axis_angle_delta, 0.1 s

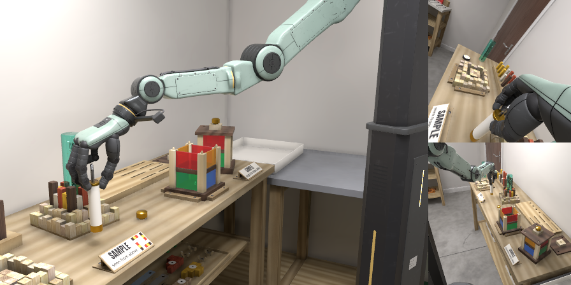R 252 790 140, 2 14 -99, 14 98 14, 21, tips 20 36 149, 31 75 150, 8 77 150, -13 51 68. Base. Camera -707 1273 467, 73 -65 -21, -67 -74 1

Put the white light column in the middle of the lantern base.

position: 0.0 0.0 0.1; gripper: 0.6; thumb: 0.1 1.3 -0.3; index: -0.1 -0.7 -0.2; middle: 0.0 -0.6 -0.2; ring: 0.0 0.0 0.0
base: 0.0 0.0 0.0
